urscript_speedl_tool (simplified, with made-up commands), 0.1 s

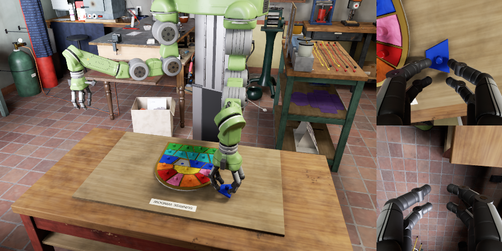R -533 608 1306, 0 100 0, -14 0 -99, 26, tips 18 -21 146, 18 21 147, -18 21 146, -18 -21 146. L 122 666 759, 0 100 0, 89 0 -46, 26, tips 18 21 147, 18 -21 147, -18 -21 147, -18 21 146. Base. Camera 716, -1 49 87, 100 1 0

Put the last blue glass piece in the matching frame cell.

right: speedl(in_tool([0.000, 0.000, 0.000, 0.00, 0.00, 0.00]), a=5)
right: rq_move(201)
right: set_thumb([0.000, 0.000, 0.000])
right: set_index([0.000, 0.000, 0.000])
right: set_middle([0.000, 0.000, 0.000])
right: set_ring([0.000, 0.000, 0.000])
left: speedl(in_tool([-0.001, -0.005, 0.047, 0.00, 0.00, 0.00]), a=5)
left: rq_move(223)
left: set_thumb([0.000, -0.025, 0.000])
left: set_index([0.000, 0.031, 0.000])
left: set_middle([0.000, 0.026, 0.000])
left: set_ring([0.000, -0.021, 0.005])
set_base([0.000, 0.000, 0.00])
